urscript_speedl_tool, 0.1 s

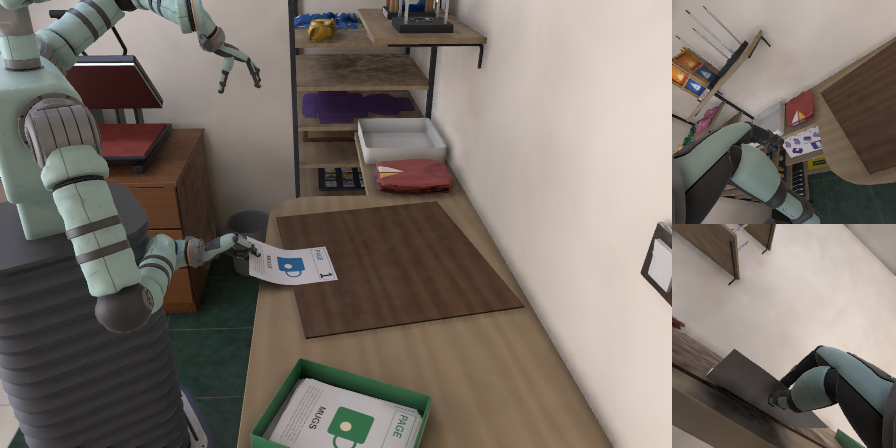R -189 673 1038, 79 59 16, 61 -79 -11, 0, tips 13 34 105, 14 46 106, 6 37 62. L -241 357 1330, 0 100 0, -84 0 -54, 81, tips 13 10 103, 18 -89 104, 3 -90 105. Base. Camera 722, 0 49 87, 100 0 0

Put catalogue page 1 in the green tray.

speedl(in_tool([0.039, 0.168, -0.044, -0.25, 0.05, -0.01]), a=5) # right
rq_move(255) # right
set_thumb([0.000, 0.000, 0.000]) # right
set_index([0.000, 0.000, 0.000]) # right
set_middle([0.000, 0.000, -0.011]) # right
speedl(in_tool([0.000, 0.000, 0.000, 0.00, 0.00, 0.00]), a=5) # left
rq_move(0) # left
set_thumb([0.000, 0.000, 0.000]) # left
set_index([0.000, 0.000, 0.000]) # left
set_middle([0.000, 0.000, 0.000]) # left
set_base([0.000, 0.000, 0.00])
